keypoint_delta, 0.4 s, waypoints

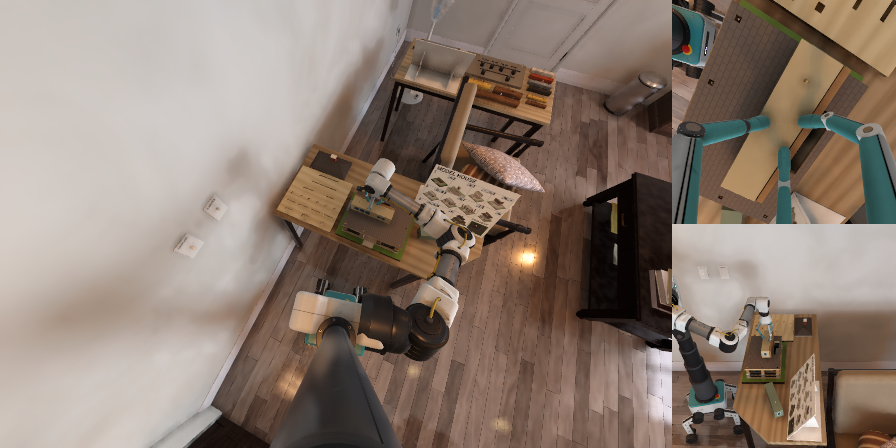R 180 1035 509, 0 100 0, 41 0 91, 38, tips 0 -25 199, 22 13 200, -22 13 200. Base. Camera 1213, 0 93 36, 100 0 0

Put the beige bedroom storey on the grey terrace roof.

R500514500503501505499501496t500500500i500500500m500500499 B500500500
